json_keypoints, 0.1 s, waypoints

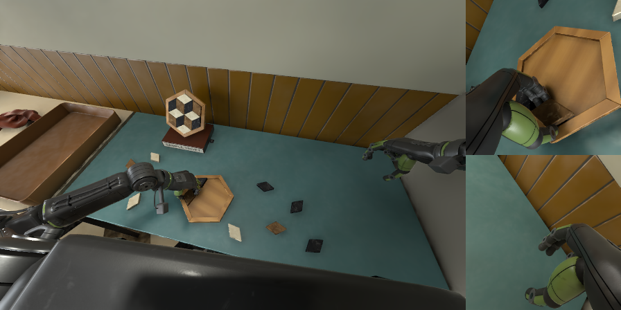R 396 -402 216, -1 0 -100, 94 35 -1, 61, tips 15 9 124, 24 84 126, 7 85 125, -10 40 66, -21 39 59. L 303 211 31, -6 10 -99, -60 79 12, 35, tips 15 -21 124, 24 -71 125, 7 -70 125, -10 -42 56, -22 -42 51. Base. Head 7 54. Camera 93 8 624, 58 7 -81, 12 -99 0
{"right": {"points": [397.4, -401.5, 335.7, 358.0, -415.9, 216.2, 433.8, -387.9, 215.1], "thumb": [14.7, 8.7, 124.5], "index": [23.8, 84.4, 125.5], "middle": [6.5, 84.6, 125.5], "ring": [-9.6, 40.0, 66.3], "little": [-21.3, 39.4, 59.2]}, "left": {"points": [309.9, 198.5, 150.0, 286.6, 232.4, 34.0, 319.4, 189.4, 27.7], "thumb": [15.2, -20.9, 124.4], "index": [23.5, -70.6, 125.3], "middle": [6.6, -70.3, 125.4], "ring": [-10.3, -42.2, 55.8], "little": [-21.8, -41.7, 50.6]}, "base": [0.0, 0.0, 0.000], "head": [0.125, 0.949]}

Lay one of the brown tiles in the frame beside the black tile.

{"right": {"points": [397.4, -401.2, 335.9, 357.9, -415.5, 216.5, 433.5, -387.3, 215.4], "thumb": [14.7, 8.8, 124.5], "index": [23.8, 84.6, 125.5], "middle": [6.5, 84.7, 125.5], "little": [-21.1, 39.4, 58.8]}, "left": {"points": [310.5, 198.9, 148.9, 291.6, 227.1, 32.1, 315.8, 195.5, 27.4], "thumb": [15.4, -26.8, 123.4], "index": [23.5, -68.0, 124.8], "middle": [6.6, -66.2, 124.4], "ring": [-9.6, -41.7, 56.0], "little": [-21.1, -40.9, 51.4]}, "base": [-0.3, 0.0, 0.000], "head": [0.125, 0.966]}
